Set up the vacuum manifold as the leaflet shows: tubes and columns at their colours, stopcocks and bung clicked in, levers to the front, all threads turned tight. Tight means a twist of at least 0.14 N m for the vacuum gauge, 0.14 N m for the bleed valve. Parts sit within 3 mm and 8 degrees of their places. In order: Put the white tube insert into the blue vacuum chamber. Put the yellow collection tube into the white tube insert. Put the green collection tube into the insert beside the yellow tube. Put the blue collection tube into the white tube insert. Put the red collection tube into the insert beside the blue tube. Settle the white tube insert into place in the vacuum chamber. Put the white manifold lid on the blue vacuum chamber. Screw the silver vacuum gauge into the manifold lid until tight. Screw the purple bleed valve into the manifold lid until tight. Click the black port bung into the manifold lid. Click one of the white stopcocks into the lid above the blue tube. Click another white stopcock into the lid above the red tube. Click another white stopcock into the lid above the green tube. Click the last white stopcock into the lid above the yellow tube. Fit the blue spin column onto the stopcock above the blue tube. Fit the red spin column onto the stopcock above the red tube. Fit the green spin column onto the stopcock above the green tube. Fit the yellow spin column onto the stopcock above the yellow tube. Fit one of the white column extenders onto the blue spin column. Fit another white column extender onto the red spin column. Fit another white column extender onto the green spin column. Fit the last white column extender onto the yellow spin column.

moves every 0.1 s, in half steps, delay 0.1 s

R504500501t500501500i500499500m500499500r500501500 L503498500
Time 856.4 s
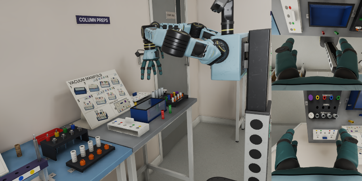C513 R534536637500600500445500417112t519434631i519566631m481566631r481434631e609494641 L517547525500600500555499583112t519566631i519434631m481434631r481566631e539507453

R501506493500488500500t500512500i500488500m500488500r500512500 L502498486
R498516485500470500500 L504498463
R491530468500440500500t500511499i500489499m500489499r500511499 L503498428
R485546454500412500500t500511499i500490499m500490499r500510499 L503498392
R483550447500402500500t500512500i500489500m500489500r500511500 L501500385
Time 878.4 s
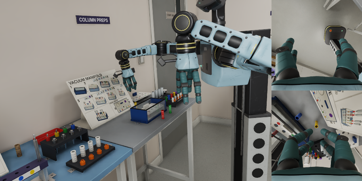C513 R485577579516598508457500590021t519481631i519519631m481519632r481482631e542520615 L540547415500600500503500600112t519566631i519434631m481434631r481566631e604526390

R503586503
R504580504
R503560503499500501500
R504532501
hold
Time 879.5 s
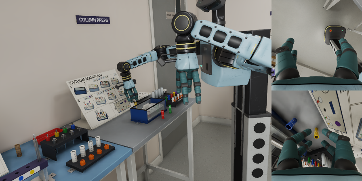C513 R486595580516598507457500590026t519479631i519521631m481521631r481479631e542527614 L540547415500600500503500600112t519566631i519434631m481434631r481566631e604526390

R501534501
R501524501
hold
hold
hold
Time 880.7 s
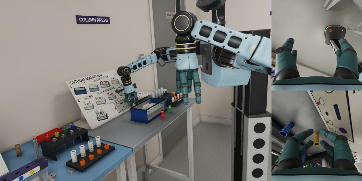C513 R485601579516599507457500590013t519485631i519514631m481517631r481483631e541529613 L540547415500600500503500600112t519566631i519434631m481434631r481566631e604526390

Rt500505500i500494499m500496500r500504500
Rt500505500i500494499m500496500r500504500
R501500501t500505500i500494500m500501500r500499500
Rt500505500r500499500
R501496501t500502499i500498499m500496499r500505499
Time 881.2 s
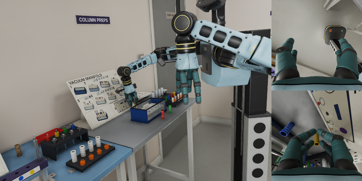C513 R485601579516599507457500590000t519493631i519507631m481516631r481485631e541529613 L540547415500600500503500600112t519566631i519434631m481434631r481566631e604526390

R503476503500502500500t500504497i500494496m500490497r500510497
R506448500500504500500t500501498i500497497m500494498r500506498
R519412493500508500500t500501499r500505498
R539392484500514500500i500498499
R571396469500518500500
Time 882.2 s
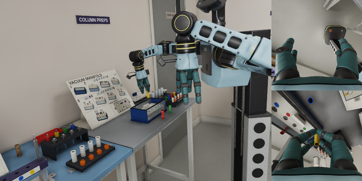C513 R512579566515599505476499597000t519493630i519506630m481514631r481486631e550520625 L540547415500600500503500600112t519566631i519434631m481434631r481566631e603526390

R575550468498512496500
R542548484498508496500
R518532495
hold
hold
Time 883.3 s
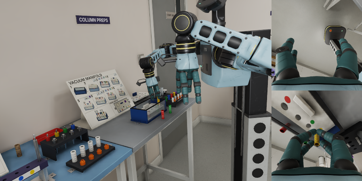C513 R522590562517598503482500598000t519493630i519506630m481514631r481486631e551525625 L540547415500600500503500600112t519566631i519434631m481434631r481566631e603526390

R501534501
R501534501
R501530501
R501520501
hold
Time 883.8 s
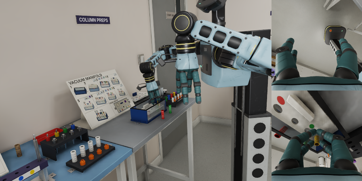C513 R522597562517598503482500598000t519493630i519506630m481514631r481486631e550527625 L540547415500600500503500600112t519566631i519434631m481434631r481566631e603526390

hold
R504500501
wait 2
Rt500498500i500501500m500497499r500502499
R504498501t500493501i500507501m500501500r500498500
Rt500490501i500511501m500503500r500495500
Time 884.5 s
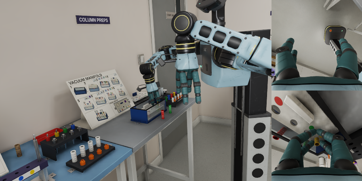C513 R522597562517598502482501598000t519491630i519507630m481515631r481487631e550528625 L540547415500600500503500600112t519566631i519434631m481434631r481566631e603526390

Rt500491501i500510501m500503500r500494501
R503498500t500495500i500507500m500503500r500494501
Rr500493501
R503496500m500503500r500492501
Rm500503500r500492501
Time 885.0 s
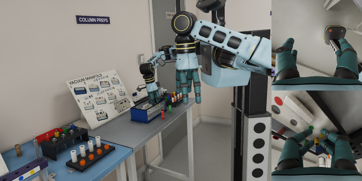C513 R522597562517598503482501598020t519482631i519518631m481517631r481485630e550527625 L540547415500600500503500600112t519566631i519434631m481434631r481566631e603526390

R504494501r500492501
R506488500r500492502
R506474500501490501500
R508456497500476500500m500502501r500493502
R522444488500448500500m500500501
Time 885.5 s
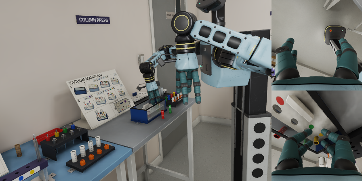C513 R522594562517599503479500598021t519482631i519519631m481520631r481479631e551526625 L540547415500600500503500600112t519566631i519434631m481434631r481566631e603526390

R537442477500422500500m500499500e485472484
R554454467500398500500r500499500e479474476
R562470461500384500500r500504499e476478473
R570490458500376500500m500499500r500505499e473490467
R573504458500374500500e471494463
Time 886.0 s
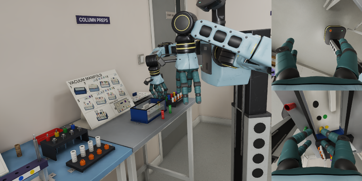C513 R531585556511599513423500564021t519482631i519519631m481519631r481478632e547521621 L540547415500600500503500600112t519566631i519434631m481434631r481566631e604525390

R569520460501384499500e470504462
R558534466501398499500
R541538478500422500500
R523534489499446499500
R510522498499470499500
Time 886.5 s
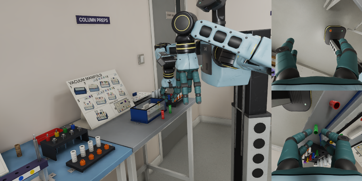C513 R543590548498598518400499491021t519482631i519519631m481519631r481481631e541523614 L540547414500600500503500600112t519566631i519434631m481434631r481566631e604526390

R504512501
hold
hold
hold
hold
R501516501t500497500i500502500m500502500r500498500
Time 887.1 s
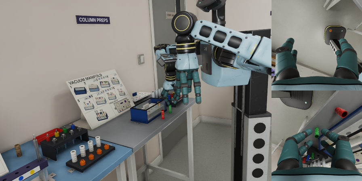C513 R543592548497598517402500482021t519482631i519519631m481519631r481481631e541524613 L540547415500600500503500600112t519566631i519434631m481434631r481566631e604526390

R501534501
R501544501t500498500i500502500m500502500
R503540503
R501526501499500501500
hold
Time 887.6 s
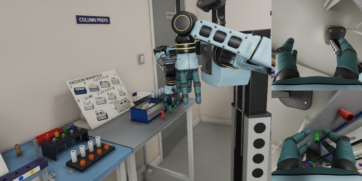C513 R543600548497598517402500482026t519479631i519521631m481521631r481479631e541528612 L540547415500600500503500600112t519566631i519434631m481434631r481566631e604526390

hold
R503500503
hold
Rt500505500i500495500m500495500r500505500
hold
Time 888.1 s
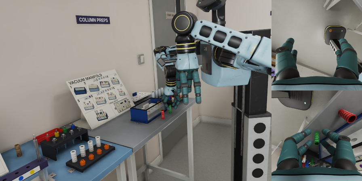C513 R543600548497599517402500482024t519480631i519520631m481520631r481480631e541528613 L540547415500600500503500600112t519566631i519434631m481434631r481566631e604526390

R501502501t500505500m500495500r500505500
Rt500505500i500495500m500495500r500505500
Rt500505500m500495500r500505500
Rt500505500i500495500m500495500r500505500
Rt500505500i500495500m500500499r500500499
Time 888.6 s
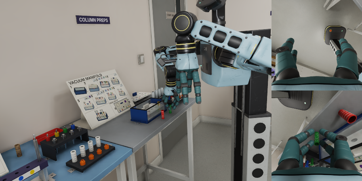C513 R543601548497599517402500482008t519488631i519513631m481514632r481485632e541528612 L540547415500600500503500600112t519566631i519434631m481434631r481566631e604526390

Rt500505500i500495500m500500499r500500499
Rt500505500i500495500
Rt500504500i500495500
R503496503500502500500t500503500i500495500
R503476503500514500500t500503498i500496498m500495498r500505498
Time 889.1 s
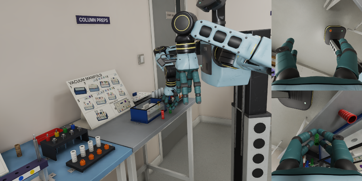C513 R543601548497599517402500482000t519494632i519508632m481515631r481485631e541528613 L540547415500600500503500600112t519566631i519434631m481434631r481566631e604526390

R500450503500532500500m500494498r500506498
R497420503500566500500
R494398503500596500500
R489386506500620500500e514454521
R485386511500630500500e520450526
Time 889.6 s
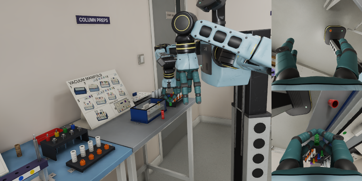C513 R542584548505599516406499533000t519494630i519507631m481514631r481486631e543522615 L540547415500600500503500600112t519566631i519434631m481434631r481566631e604526390

R477392514501634499500e523452526
R467402519501634499500e527460530
R450420525501628499500e529470531
R435444533500622500500e530484532
R426480538500622500500e529496531
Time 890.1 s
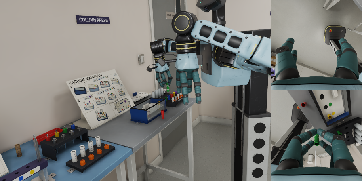C513 R534564552516599505474500597000t519494630i519507631m481514631r481486631e549514622 L540547415500600500503500600112t519566631i519434631m481434631r481566631e604526390

R423514541500626500500e529506531
R435550536500628500500
R449578530500630500500
R468596520500626503500
R482602514500618503500
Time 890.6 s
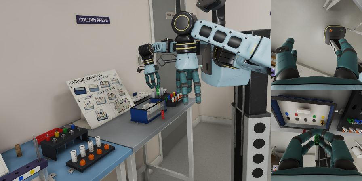C513 R520575558514598489564499577000t519494630i519507631m481514631r481486631e554518629 L540547415500600500503500600112t519566631i519434631m481434631r481566631e604526390

R493586507500590503500t500502499
R500564503499560501500
R503536500499530501500
hold
hold
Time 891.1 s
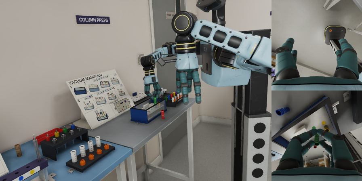C513 R519588559507598484591500541000t519494630i519507631m481514631r481486631e557523631 L540547415500600500503500600112t519566631i519434631m481434631r481566631e604526390

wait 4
R501500501
hold
hold
R501504501
R500508500501500499500
R500516500
R503522500
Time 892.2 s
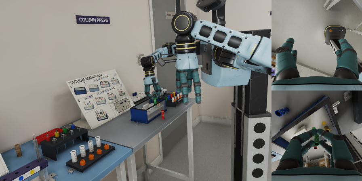C513 R519589559507598484591500541000t519494630i519507631m481514631r481486631e557523630 L540547415500600500503500600112t519566631i519434631m481434631r481566631e604526390

R503530500
R504534501
R503534503
R501530501
R501520501
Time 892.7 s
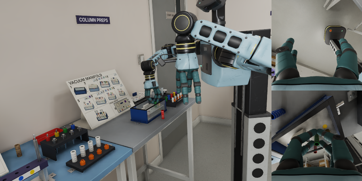C513 R519595559508599485591499541000t519494630i519507631m481514631r481486631e556526630 L540547415500600500503500600112t519566631i519434631m481434631r481566631e604526390

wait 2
Rt500501500
Rt500501500i500497499
hold
R501498501t500498499i500501499m500498499r500502499
Rt500492500i500507500m500502500r500499500
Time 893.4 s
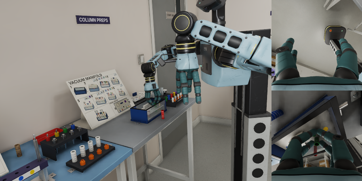C513 R519597559508599485591499541000t519493631i519507631m481514631r481486631e556527630 L540547415500600500503500600112t519566631i519434631m481434631r481566631e604526390

R501496501t500488500i500511500m500504500r500496500
Ri500510501m500504501
Rm500503500r500497500
hold
R501498501i500501500
R501496501
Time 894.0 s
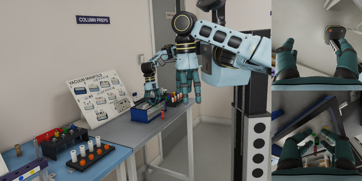C513 R519597559508599485591499541021t519481631i519518631m481519631r481482631e556526630 L540547415500600500503500600112t519566631i519434631m481434631r481566631e604526390

R501494501
R501488501
R501470501e500482503
R494448503
R469430507
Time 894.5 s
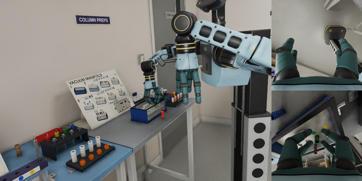C513 R518592559507599485591500541021t519481631i519518631m481519631r481481631e556524630 L540547415500600500503500600112t519566631i519434631m481434631r481566631e603526390

R435426512
R395446518500498500500
R368476521
R371518521499498501500
R390550517
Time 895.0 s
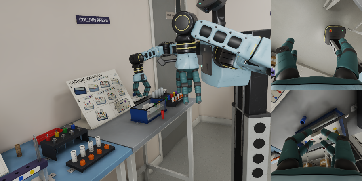C513 R497583562509598484591499542021t519481631i519518631m481519631r481481631e548522623 L540547415500600500503500600112t519566631i519434631m481434631r481566631e603526390

R433564512500498503500
R466558507
R490536505
R500518503
hold
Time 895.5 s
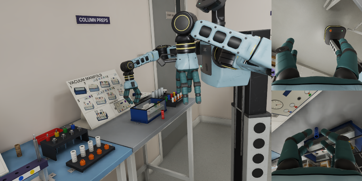C513 R488593564508598484590499543021t519481631i519518631m481519631r481481631e544526618 L540547415500600500503500600112t519566631i519434631m481434631r481566631e604526390

R501502501
hold
R501502501t500498500i500503500m500502500r500498500
R501516501
R501530501i500502500r500498500
R501538501
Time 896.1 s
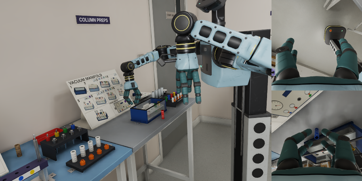C513 R487595564508598484590500543025t519480631i519521631m481520631r481480631e544527617 L540547415500600500503500600112t519566631i519434631m481434631r481566631e603526390

R500536503e495510493
R501524501e497502494
hold
hold
hold
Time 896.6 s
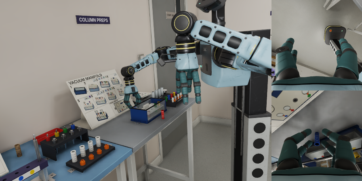C513 R487601564508598484590500543025t519479631i519521631m481521631r481479631e543528616 L540547415500600500503500600112t519566631i519434631m481434631r481566631e604526390

hold
R501500501t500504500i500495500m500496500r500504500
R503502500
Rt500504500i500495500m500496500r500504500
Rt500504500i500495500m500496500r500504500
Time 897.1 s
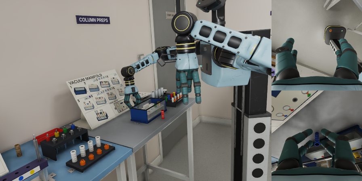C513 R487601564508598484590500543017t519483631i519517631m481517631r481483631e543529616 L540547415500600500503500600112t519566631i519434631m481434631r481566631e604526390

Rt500504500i500495500m500496500r500504500
Rt500504500i500495500m500496500r500504500
Rt500504500i500495500m500495500r500505500
Rt500504500i500495500m500501500r500499500
Rt500504500i500495500m500501500r500499500
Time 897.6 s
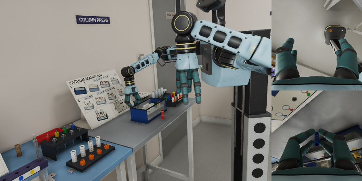C513 R487601564508598484590500543004t519489631i519510631m481515632r481485632e543529616 L540547415500600500503500600112t519566631i519434631m481434631r481566631e604526390

R503496503t500504500i500495500
R503478503500502500500t500504500i500496500
R503454500500504500500t500501500i500499499m500498499r500502499
R504420496500508500500t500503498i500494497m500492497r500508497
R508394488499510501500m500493498r500507498
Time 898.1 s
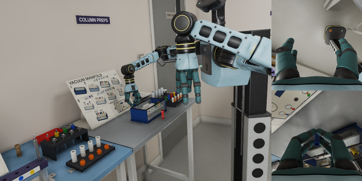C513 R487595564507598484591500541000t519493631i519506631m481514631r481486631e544526617 L540547415500600500503500600112t519566631i519434631m481434631r481566631e604526390

R520382472500514500500t500503499
R530386452500516500500i500495498
R543412426500518500500
R552444407500518500500
R560486395500518497500m500494498
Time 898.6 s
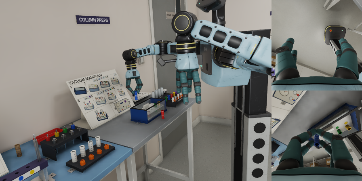C513 R494574552504599484596501530000t519493631i519506631m481514631r481486631e544517617 L540547415500600500503500600112t519566631i519434631m481434631r481566631e604526390

R557522398500518497500
R547556418499516499500
R534574444497512500500e483522474
R521570471497508500500
R512554489t500502499
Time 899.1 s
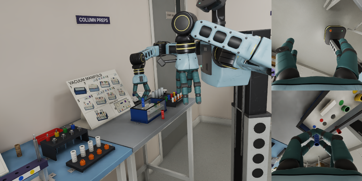C513 R502584535503599483598500519000t519493631i519506631m481514631r481486631e539520610 L540547414500600500503500600112t519566631i519434631m481434631r481566631e604526390

R506532500
R503514503500502500500i500496498
hold
hold
hold
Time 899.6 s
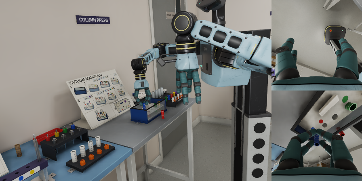C513 R503588534503599483598500517000t519493631i519506631m481514631r481486631e539522610 L540547415500600500503500600112t519566631i519434631m481434631r481566631e604526390

R500504503
R499510504499500501500t500502499
R499518504
R500524503
R501530501
R501534501
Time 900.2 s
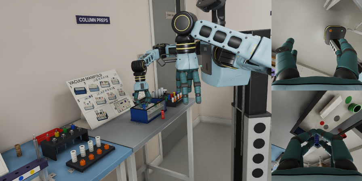C513 R502592535502598483598501517000t519493631i519506631m481514631r481486631e539523609 L540547415500600500503500600112t519566631i519434631m481434631r481566631e604526390

R501536501
R503532503
R503522503
hold
hold
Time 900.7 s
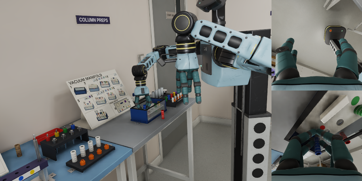C513 R502597535502598482598501517000t519493631i519506631m481514631r481487631e539526609 L540547415500600500503500600112t519566631i519434631m481434631r481566631e604526390

hold
R501498501499494499500t500501499
R502494504500484497500
R503494508498468496500
R506496511497452494500
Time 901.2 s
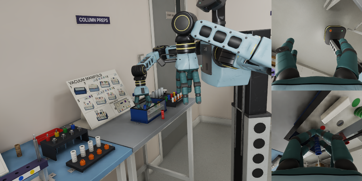C513 R502597535505598482597500526000t519492630i519505630m481515631r481487631e539526609 L540547415500600500503500600112t519566631i519434631m481434631r481566631e604526390

R508498512497440492500
R509498514497436492500
R508498512498448493500
R505498510498464496500
R503498506500480497500
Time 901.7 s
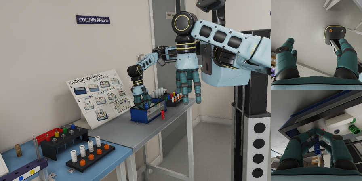C513 R504596538517597485579496561000t519492630i519505630m481514631r481486631e538528607 L540547415500600500503500600112t519566631i519434631m481434631r481566631e604526390

hold
Rt500502499
hold
hold
R507500501499510501500
R513500501499518501500
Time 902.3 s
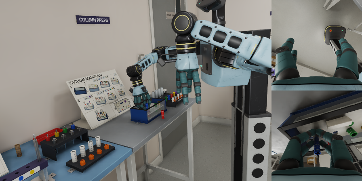C513 R504596538518597485577495564000t519492630i519505630m481514631r481486631e538528607 L540547415500600500503500600112t519566631i519434631m481434631r481566631e604526390

R513500501500516500500
R507502501500510500500
hold
hold
hold
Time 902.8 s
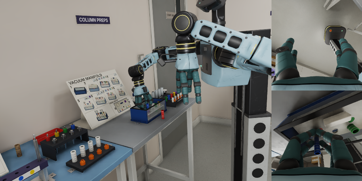C513 R505597537517597484582496557000t519492630i519505630m481514631r481486631e539528608 L540547415500600500503500600112t519566631i519434631m481434631r481566631e604526390

hold
hold
Rt500498501i500502500m500497499r500502499
Rt500491501i500511501m500503500r500497500
Rt500486501i500516501m500507500r500493500
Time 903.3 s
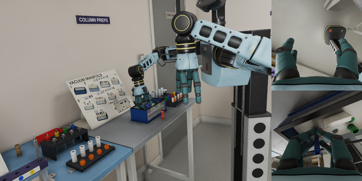C513 R505597537517597484582496558003t519489631i519508631m481515631r481485631e539528608 L540547415500600500503500600112t519566631i519434631m481434631r481566631e604526390

Ri500514500m500507500r500493500
Ri500509500
Ri500504500
Rt500500499i500501500r500499500
R503498503t500501500
R503490503
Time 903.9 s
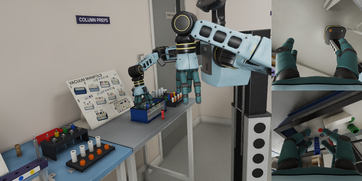C513 R505597537517597484582496558027t519478631i519522631m481522631r481478631e539528608 L540547415500600500503500600112t519566631i519434631m481434631r481566631e604526390

R503482503
R501472501502500504500
R503468500502500510500
R503468500503498511500
R504472501503498511500
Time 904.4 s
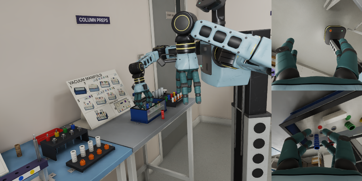C513 R505592537513598485582498558027t519479631i519522631m481522631r481478631e539525610 L540547415500600500503500600112t519566631i519434631m481434631r481566631e604526390

hold
R501492501
hold
R501498501
hold
